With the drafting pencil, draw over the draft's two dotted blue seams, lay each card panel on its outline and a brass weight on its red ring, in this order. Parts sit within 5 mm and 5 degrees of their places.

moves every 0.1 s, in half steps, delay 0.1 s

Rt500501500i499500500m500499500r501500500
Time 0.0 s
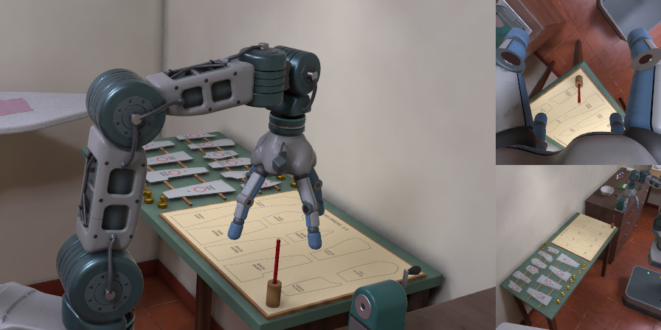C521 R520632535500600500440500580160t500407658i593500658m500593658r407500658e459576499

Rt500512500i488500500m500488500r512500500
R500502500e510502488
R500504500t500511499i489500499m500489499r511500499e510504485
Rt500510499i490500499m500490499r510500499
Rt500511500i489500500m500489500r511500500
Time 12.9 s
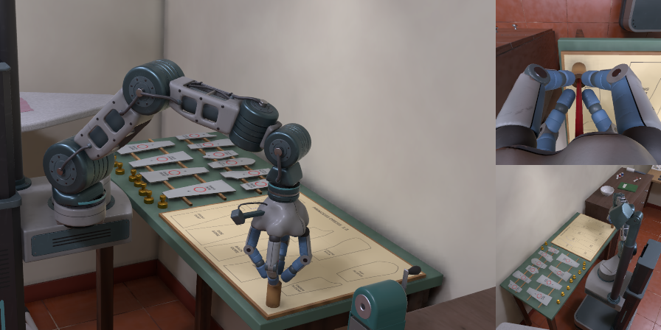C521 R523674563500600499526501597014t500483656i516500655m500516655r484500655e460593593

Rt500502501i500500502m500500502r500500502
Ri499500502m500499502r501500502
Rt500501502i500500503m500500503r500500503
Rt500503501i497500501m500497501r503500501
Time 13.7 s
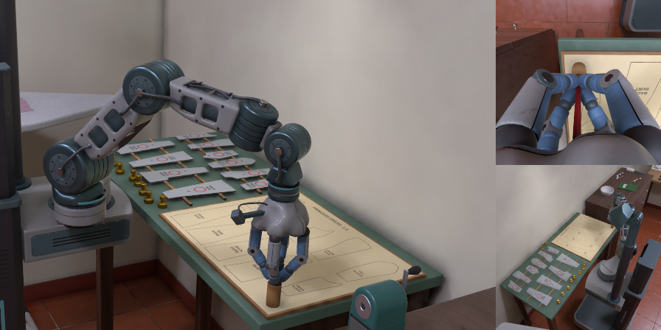C521 R523673563500600499526501597006t500488658i512500658m500513658r488500658e459593593

Rt500518488i472500480m500472480r528500480
Rt500527479i459500464m500459464r541500464
Rt500529478i458500461m500458461r542500461
Rm500458462
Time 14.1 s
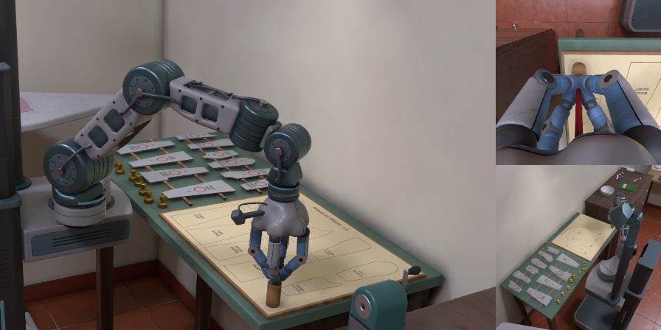C521 R523674563500600499526501597001t500490656i510500657m500510657r490500657e459593593

R500496500i459500462r541500462
R500484500t500527479
R500468500
R500450500
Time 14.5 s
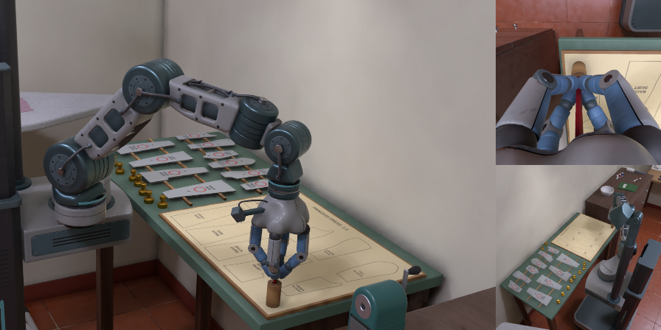C521 R523671563500600499526501597001t500490656i510500657m500510657r490500657e459593593

R499438503
R502446517
R506464537
R510478567
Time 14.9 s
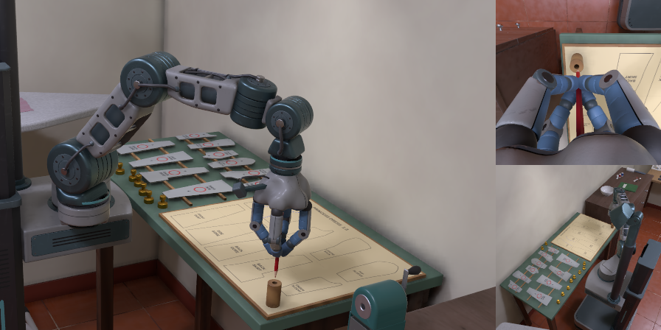C521 R523660565500600499526501597001t500490656i510500657m500510657r490500657e458590595

R514486590
R517494604
R517498609
R515500610e501494536
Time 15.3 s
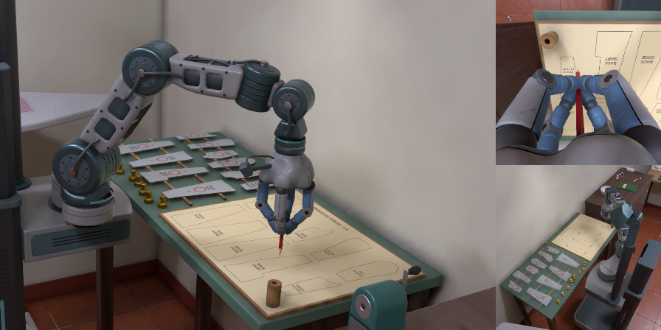C521 R527658585500600499526501597001t500490656i510500657m500510657r490500657e457586603

R515500610
R515500610
R518500611503500501500
R518498611
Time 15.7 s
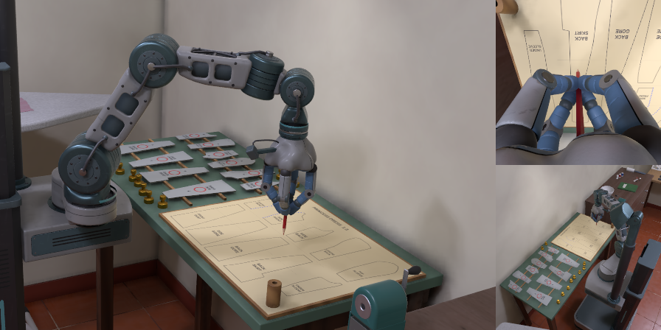C521 R530658609500600499526501597001t500490656i510500657m500510657r490500656e458584612

R517500609t500527480m500458461
R517500609
R517500609
R517500609
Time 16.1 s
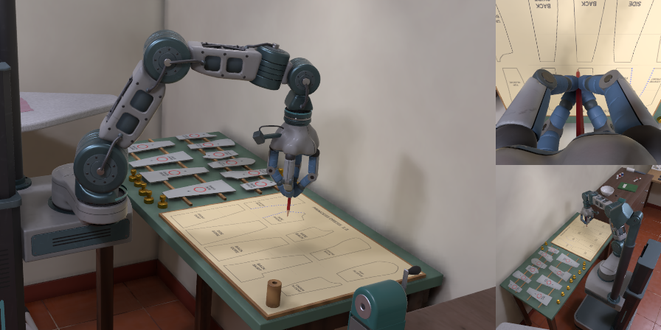C521 R534657635500600500526500597001t500490656i510500657m500510657r490500656e464584623

R518500611
R515500610e534516548
R515500610
R517504609
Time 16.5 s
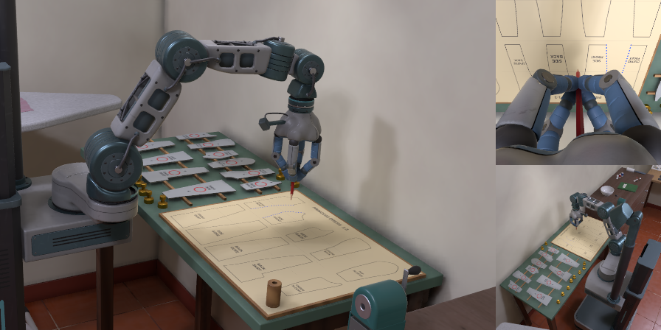C521 R537657656499600500526500597001t500490656i510500657m500510657r490500656e469586631

R519510608
R516522598t500526481
R511536585
R508550562
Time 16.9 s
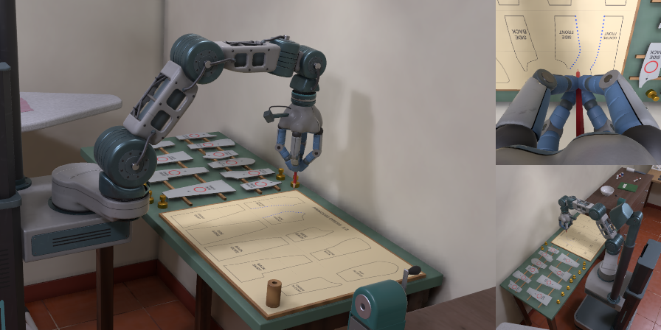C521 R540661679499600500526500597001t500490656i510500657m500510657r490500656e477589643

R507556539
R502546517
R500532504
R500516500
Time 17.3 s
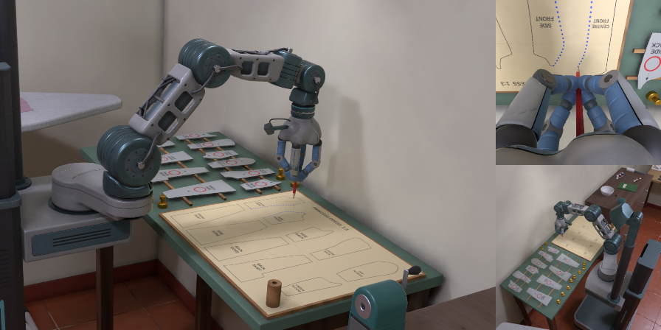C521 R541672686499600500526500597001t500490656i510500657m500510657r490500656e481593649

hold
hold
hold
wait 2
R500508500
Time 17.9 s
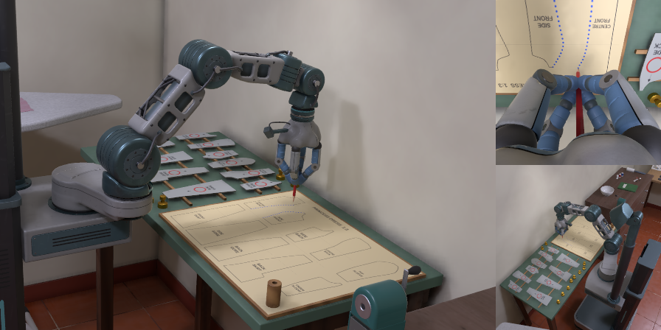C521 R542673686500600500526500597001t500490656i510500657m500510657r490500656e481593649

R501516502
R501514502
R499506503
R494502501
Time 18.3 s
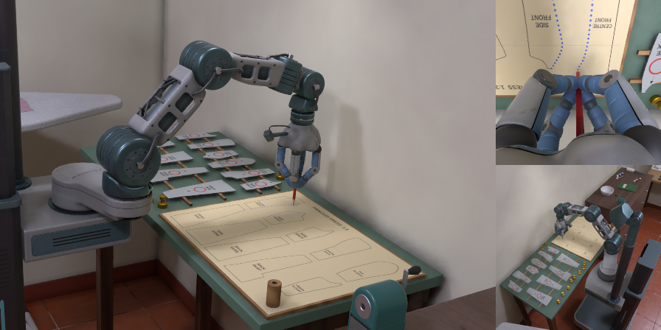C521 R542675686500600500526500597001t500490656i510500657m500510657r490500656e482594650

R488502499
R483502498
R479502500
R478502500
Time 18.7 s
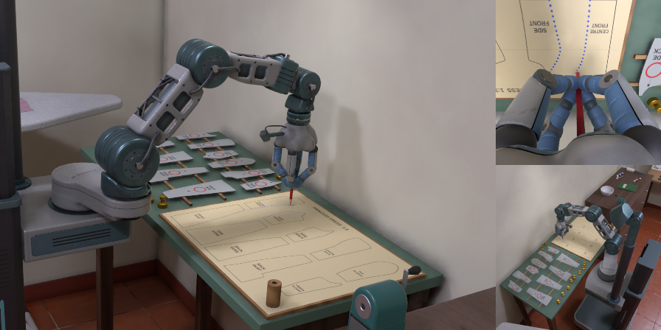C521 R539675686500600500526500597001t500490656i510500657m500510657r490500656e480593649

R478502498
R479502495
R478500493
R478500493t500526482i458500461m500458460
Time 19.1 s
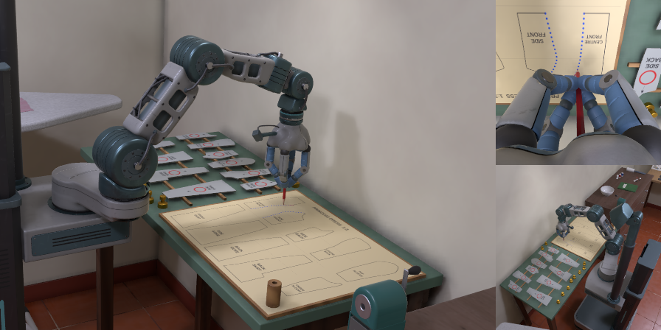C521 R534675686500600500526500597001t500490656i510500657m500510657r490500656e477591648

R478500493
R479502495
R478500493
R479500491
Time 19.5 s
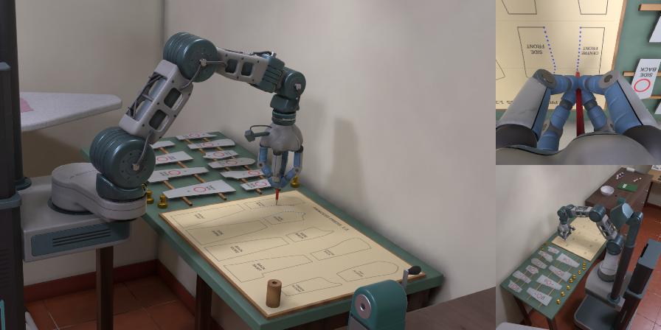C521 R530675685500600500526500597001t500490656i510500657m500510656r490500656e473589646

R481502490
R482500491
R480500492
R479500491
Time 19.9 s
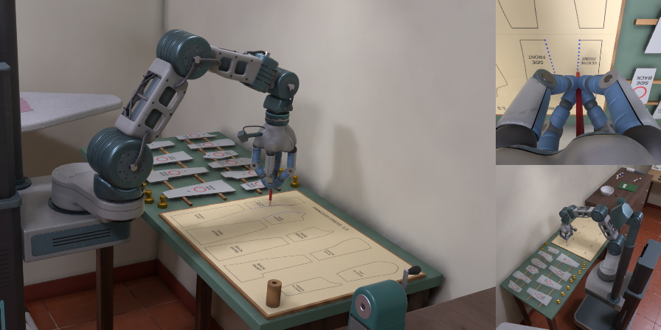C521 R526675683500600500526500597001t500490656i510500657m500510657r490500656e470587643

R479500491
R482502491
R482502491
R479502491
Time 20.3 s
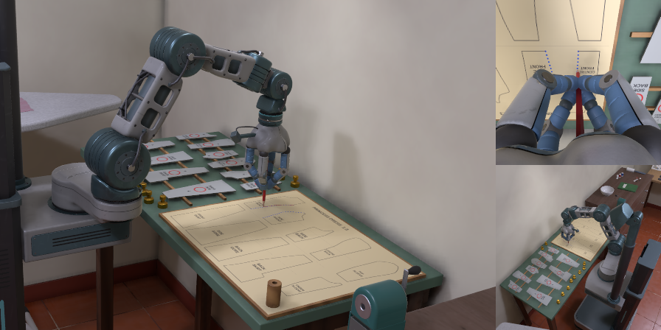C521 R521675681500600500526500597001t500490656i510500657m500510656r490500656e466586641

R479500491
R481500490
R481502490
R481502490
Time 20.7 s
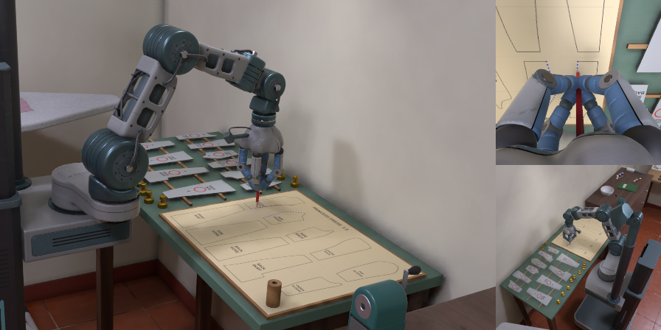C521 R517675679500600500526500597001t500490656i510500657m500510656r490500656e463584639

R481500490
R484502491
R488502495
R494500497
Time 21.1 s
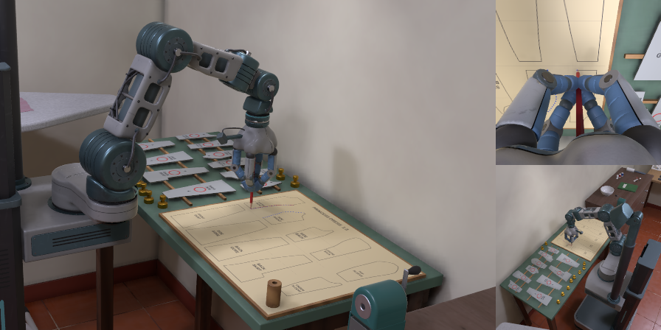C521 R513675677500600500526500597001t500490656i510500657m500510656r490500656e460583637

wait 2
Rt500525483
R502500499
R503492496
R508486489
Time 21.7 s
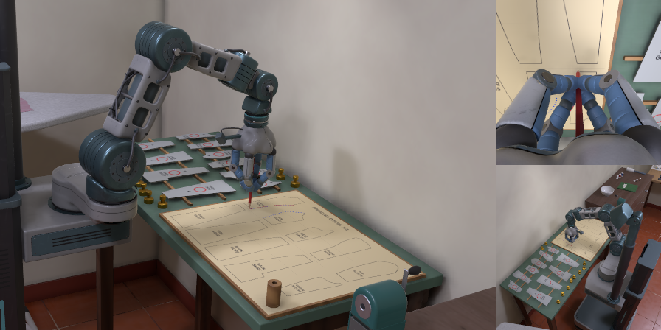C521 R513675676500600500526500597001t500490656i510500657m500510656r490500656e459582637

R518486475
R528492458
R530498455
R526502459
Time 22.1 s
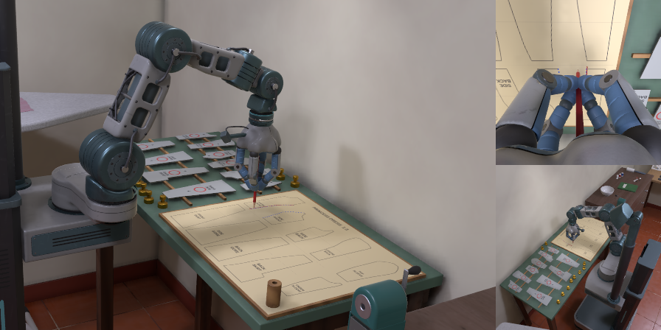C521 R516672671500600500526500597001t500490656i510500657m500510656r490500656e460582634

R519506472
R511508483
R505506493
hold
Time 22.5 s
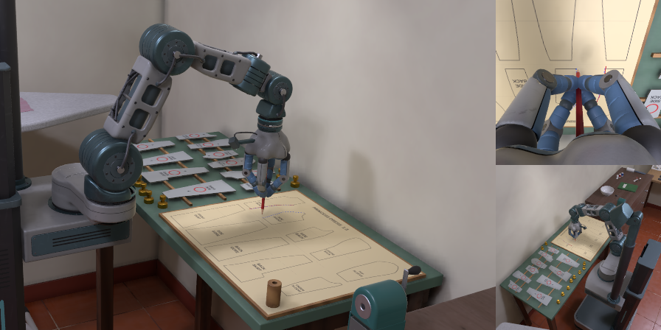C521 R521674664500600500526500597001t500490656i510500657m500510656r490500656e461583633

hold
hold
R500502500
R500506500
R500508500
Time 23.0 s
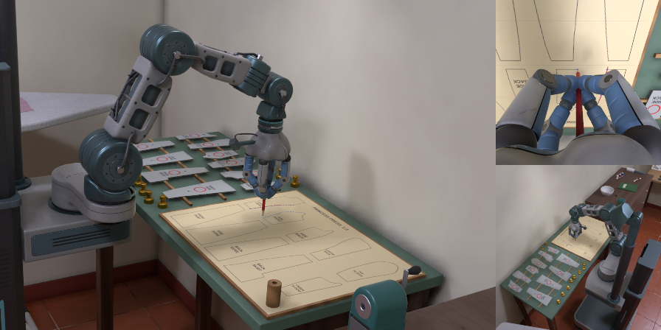C521 R521674664500600500526500597001t500490656i510500657m500510656r490500656e461583633

R498506501
R502504504
R507504505
R512502510
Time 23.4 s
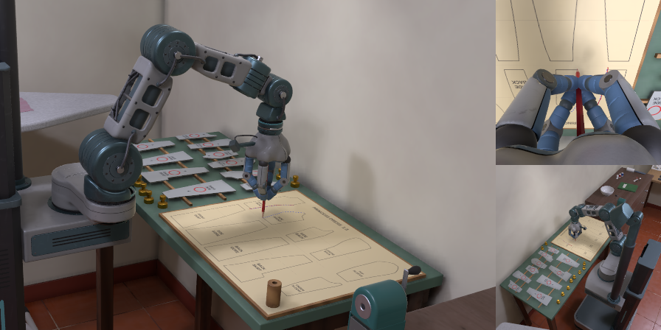C521 R521675664500600500526500597001t500490656i510500657m500510656r490500656e462583633

R515502512
R518502513
R519502515
R517502516
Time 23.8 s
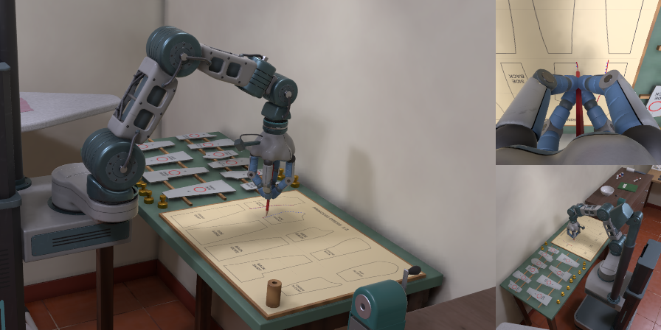C521 R525675667499600500526500597001t500490656i510500657m500510657r490500656e466585635

R518500513
R518500513
R519502515
R517502516
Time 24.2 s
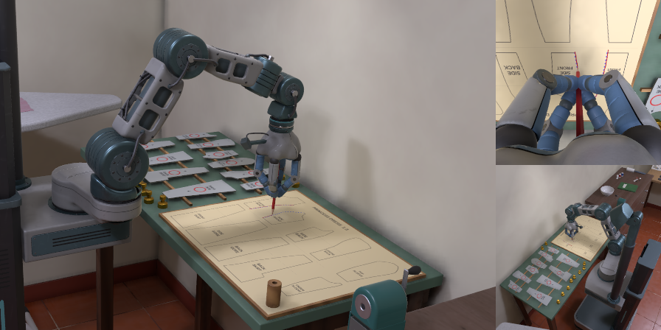C521 R528675670499600500526500597001t500490656i510500657m500510656r490500656e468586637

R516500514
R518500513
R516502514
R516502514
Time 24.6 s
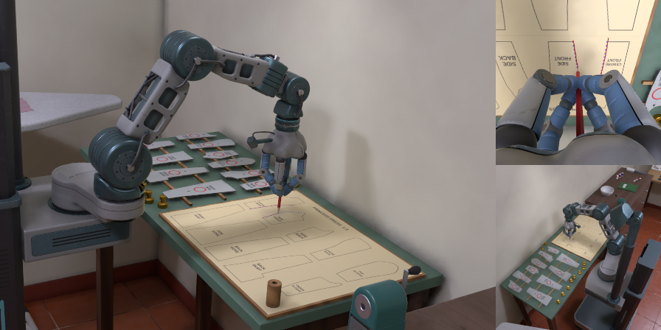C521 R532675673499600500526500597001t500490656i510500657m500510657r490500656e472587640

R517500511
R522502511
R523502508
R521500505
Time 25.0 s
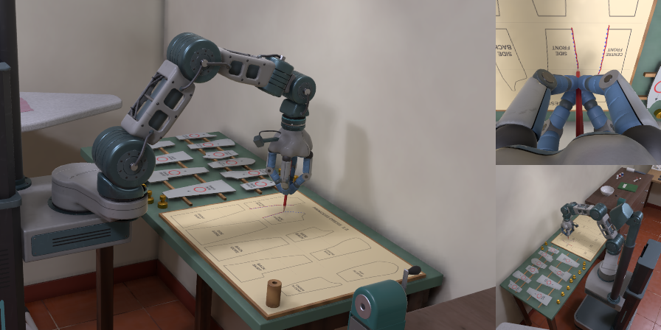C521 R536675675500600500526500597001t500490656i510500657m500510656r490500656e475589642

R522500502
R522502500
R522502500
R522502500
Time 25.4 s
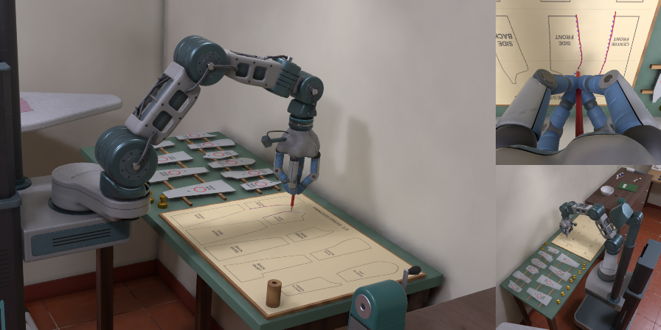C521 R541675676499600500526500597001t500490656i510500657m500510656r490500656e479590644

R522502500
R521502498
R521500498t500524484i458500460
R520502499
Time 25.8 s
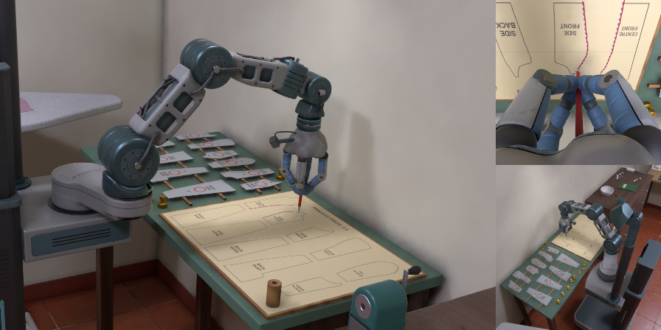C521 R545675675499600500526500597001t500490656i510500657m500510656r490500656e482592645

R515502499
R509502500
hold
R502502499
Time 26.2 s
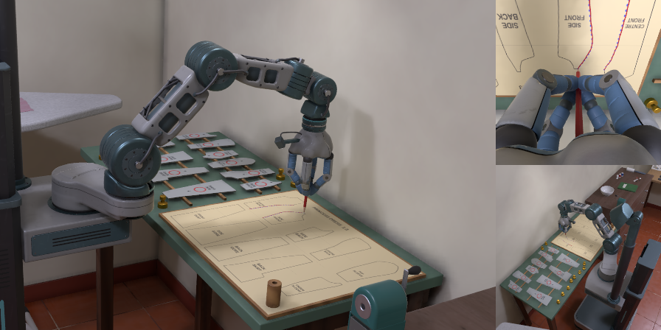C521 R548675675500600500526500597001t500490656i510500656m500510656r490500656e485593646

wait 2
R499486498
R499470494
R496450484m500457459r542500461
R493442470
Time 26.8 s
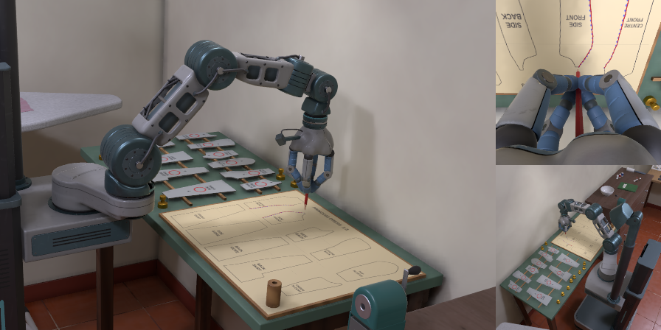C521 R548672675500600500526500597001t500490656i510500656m500510656r490500656e484592645

R486446444
R483456421
R479472405
R476488399
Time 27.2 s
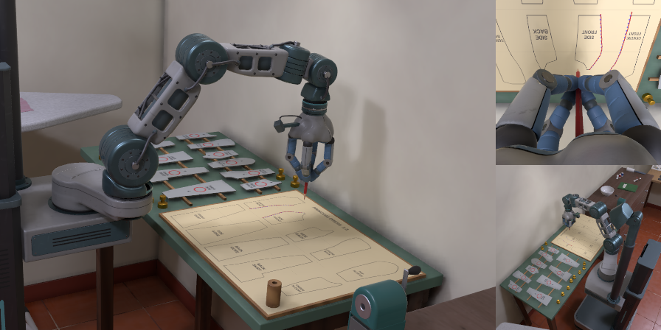C521 R546661663500600500526500597001t500490656i510500656m500510656r490500656e478588639

R475496398
R477498397
R477500397
R477500397
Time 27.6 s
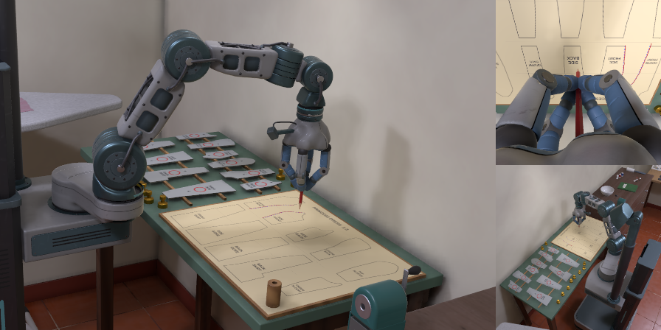C521 R541659641500600500526500597001t500490656i510500656m500510656r490500656e471584627

R477500397e471500454
R477500397e472502456
R475500398e474500459
R476500399e478500462
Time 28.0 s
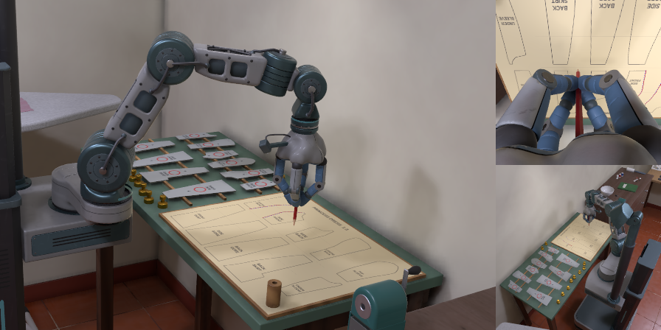C521 R536659619500600500526500597001t500490656i510500656m500510656r490500656e464584617

R477500397e482502462
R477500397
R477500397
R477500397
